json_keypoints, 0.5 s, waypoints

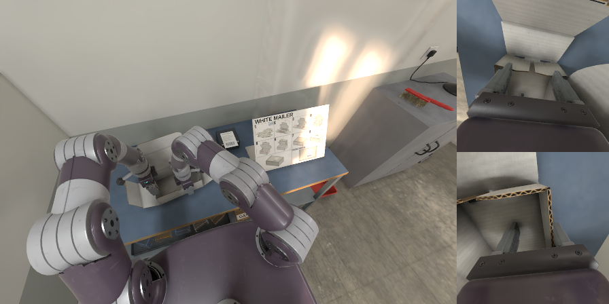R 446 48 16, 0 0 -100, -99 -14 0, 58. L 472 200 85, 0 0 -100, 99 14 0, 81. Base. Head -18 53. Camera 9 -23 835, 57 -18 -80, -31 -95 0
{"right": {"points": [446.1, 48.2, 135.6, 484.3, 53.7, 15.5, 407.1, 42.7, 15.8]}, "left": {"points": [472.3, 200.2, 205.3, 522.3, 207.3, 85.3, 422.4, 192.6, 85.3]}, "base": [0.0, 0.0, 0.000], "head": [-0.313, 0.926]}

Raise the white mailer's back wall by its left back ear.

{"right": {"points": [437.3, 42.3, 215.6, 465.5, 46.1, 94.5, 400.6, 37.4, 96.8]}, "left": {"points": [470.8, 199.0, 195.4, 520.2, 205.8, 74.9, 419.4, 191.1, 75.8]}, "base": [-0.1, -0.1, 0.000], "head": [-0.309, 0.927]}
